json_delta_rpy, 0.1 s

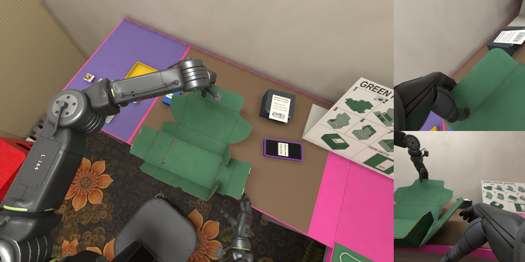R 448 -116 855, 35 68 -64, 91 -6 42, 81, tips 13 -10 103, 18 90 104, 3 89 105, -10 90 102, -24 88 86. L 682 200 993, -7 -2 -100, -98 -20 7, 26, tips 13 -19 104, 17 -58 106, 4 -57 105, -11 -58 102, -23 -58 92. Base. Camera 390 22 1556, 26 18 -95, 64 -77 2

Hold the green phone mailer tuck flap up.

{"left": {"position": {"x": -5.5, "y": -2.1, "z": 5.3}, "rotation": {"roll": -0.1, "pitch": 0.7, "yaw": 0.1}, "grip": 0.23, "thumb": {"thumb_x": 0.0, "thumb_y": -1.1, "thumb_z": 0.0}, "index": {"index_x": 0.0, "index_y": 1.9, "index_z": 0.0}, "middle": {"middle_x": 0.0, "middle_y": 1.5, "middle_z": 0.0}, "ring": {"ring_x": 0.0, "ring_y": 1.6, "ring_z": 0.0}, "little": {"little_x": 0.0, "little_y": 1.6, "little_z": 0.0}}}
